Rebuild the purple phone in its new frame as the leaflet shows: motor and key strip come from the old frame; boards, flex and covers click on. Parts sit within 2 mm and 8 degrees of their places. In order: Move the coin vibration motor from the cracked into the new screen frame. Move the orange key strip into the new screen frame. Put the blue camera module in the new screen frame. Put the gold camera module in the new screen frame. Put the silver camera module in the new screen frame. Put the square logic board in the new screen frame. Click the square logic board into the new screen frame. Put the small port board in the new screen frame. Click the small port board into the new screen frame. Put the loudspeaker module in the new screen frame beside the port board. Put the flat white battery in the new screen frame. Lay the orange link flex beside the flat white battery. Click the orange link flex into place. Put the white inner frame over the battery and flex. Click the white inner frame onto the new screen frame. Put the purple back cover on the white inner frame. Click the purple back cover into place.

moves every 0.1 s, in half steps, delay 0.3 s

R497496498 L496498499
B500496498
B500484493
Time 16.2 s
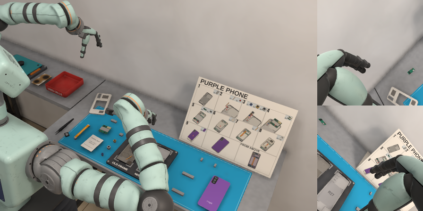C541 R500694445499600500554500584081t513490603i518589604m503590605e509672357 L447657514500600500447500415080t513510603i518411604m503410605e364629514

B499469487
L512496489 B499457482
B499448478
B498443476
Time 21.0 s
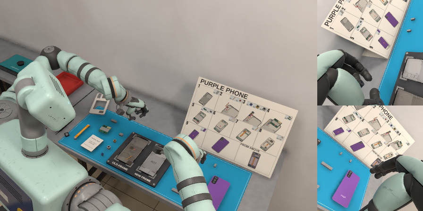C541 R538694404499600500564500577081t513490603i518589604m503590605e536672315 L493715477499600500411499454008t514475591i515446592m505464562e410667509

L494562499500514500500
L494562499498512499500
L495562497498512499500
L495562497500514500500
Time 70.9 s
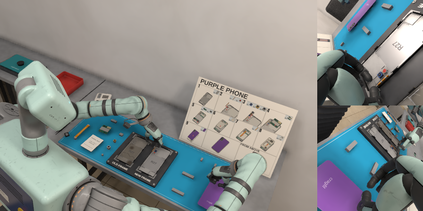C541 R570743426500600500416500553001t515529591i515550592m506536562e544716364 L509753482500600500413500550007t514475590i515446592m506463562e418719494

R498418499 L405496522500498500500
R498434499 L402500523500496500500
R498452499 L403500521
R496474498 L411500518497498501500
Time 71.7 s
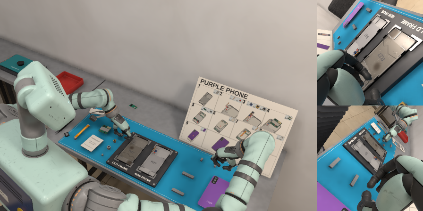C541 R569719426500600500416500553001t515529591i515550592m506536562e550700362 L473752490501600500411501546010t514476590i514444592m506463562e381722501

hold
hold
hold
L498508499500502500500
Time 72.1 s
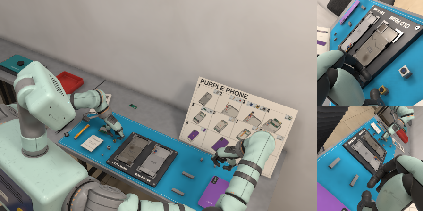C541 R570719426500600500415500553001t515529591i515550592m506536562e550700362 L468755491500600500411500545010t514476590i514444592m506463562e377723501

L496518500
L496520500500502500500
L498516499
hold
hold
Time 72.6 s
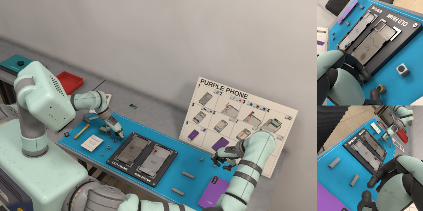C541 R570719426500600500415500553001t515529591i515550592m506536562e550700362 L468758491500600500411500546010t514476590i514444592m506463562e376724500

L498498499
hold
Lt500497500i500503500
Lt500495500i501505500
Li501505500
Li501505500
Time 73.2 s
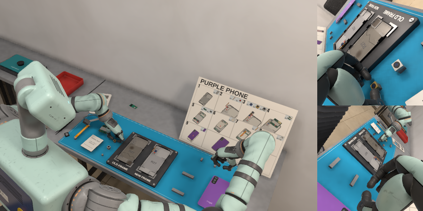C541 R570719426500600500415500553001t515529591i515550592m506536562e550700362 L468760491500600500411500546010t514476590i514444592m506463562e377725499

Li500505500
Lt500499500i500505500
Lt500498500i500505500
Lt500501500i500501499
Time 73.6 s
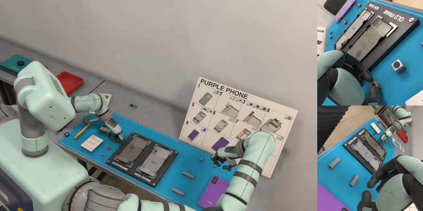C541 R570719426500600500415500553001t515529591i515550592m506536562e550700362 L468759491500600500411500546002t514472590i515450592m506463562e377725499

Lt501498499i501503498m500500499
Lt501497498i501503497m500500497
Lt501496498i501504498
Lm500500497
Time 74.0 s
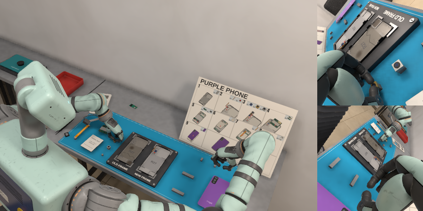C541 R570719426500600500415500553001t515529591i515550592m506536562e550700362 L468759491500600500411500547001t514472591i515453592m506463562e377725499

Lm500500497
hold
hold
L498486499m500500497
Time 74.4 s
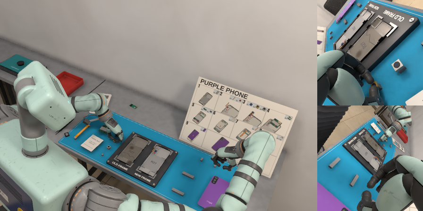C541 R570719426500600500415500553001t515529591i515550592m506536562e550700362 L468759491500600500411500546001t515472590i516453592m506463559e377725499

L501474498e509494505
L514466494502500501500
L531464489504500500500
L553472485506500501500
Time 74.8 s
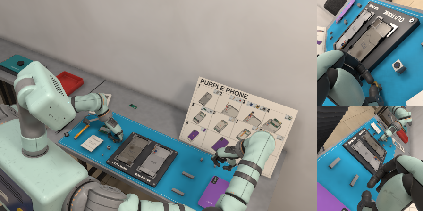C541 R570719426500600500415500553001t515529591i515550592m506536562e550700362 L468758491500600500411500546001t515472590i516453592m506463556e377724500

L569482480508498502500
L582490478509498500500
L590496475511498501500
L591496474511498501500e600496478
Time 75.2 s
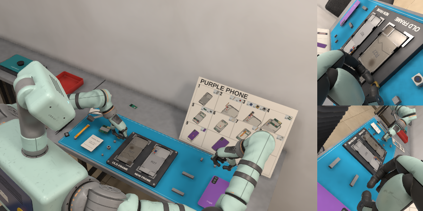C541 R569719426500600500415500553001t515529591i515550592m506536562e550700362 L477752489499600503411497546001t515472590i516453592m506463554e389721502

L591496474511498501500e596494472
L583498476512498499500
L573502478512498499500
L559506484509498500500
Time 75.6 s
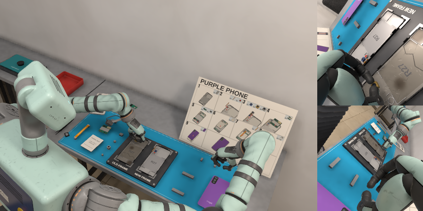C541 R570719426500600500415500553001t515529591i515550592m506536562e550700362 L497751484497599511411492545001t515472590i516453592m506463554e410720498

L543512487
L524516493503500499500
L508516498
L500510500
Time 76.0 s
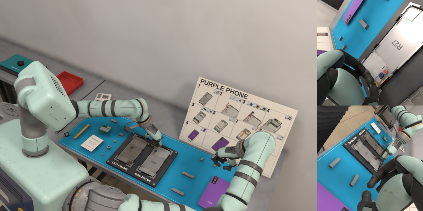C541 R570719426500600500415500553001t515529591i515550592m506536562e550700362 L513753480495598517410488543001t515472590i516453592m506463554e424717492

L498502499501500498500
hold
hold
L496498500496502500500
